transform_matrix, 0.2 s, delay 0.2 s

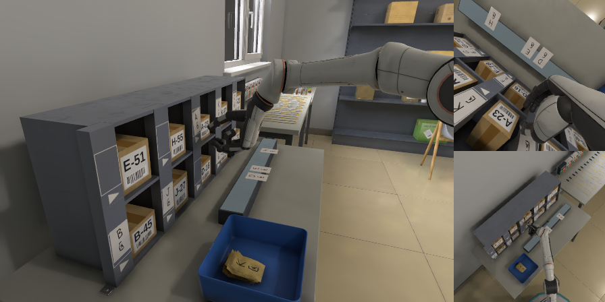R 830 -302 214, 94 17 -29, -26 -18 -95, 33, tips 20 39 176, 34 93 178, 9 93 178, -14 57 94, -31 55 85. Base. Camera 357 410 485, 48 -80 -36, -85 -52 1
matrix: 0.216 -0.256 0.942 0.830 -0.968 -0.183 0.172 -0.302 0.128 -0.949 -0.287 0.214; gripper: 0.033; thumb: 0.020 0.039 0.176; index: 0.034 0.093 0.178; middle: 0.009 0.093 0.178; ring: -0.014 0.057 0.094; little: -0.031 0.055 0.085
base: 0.000 0.000 0.000

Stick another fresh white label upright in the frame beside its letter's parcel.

matrix: 0.196 -0.028 0.980 0.823 -0.921 -0.349 0.174 -0.301 0.338 -0.937 -0.094 0.220; gripper: 0.032; thumb: 0.021 0.040 0.176; index: 0.034 0.094 0.178; ring: -0.014 0.057 0.093; little: -0.030 0.055 0.085
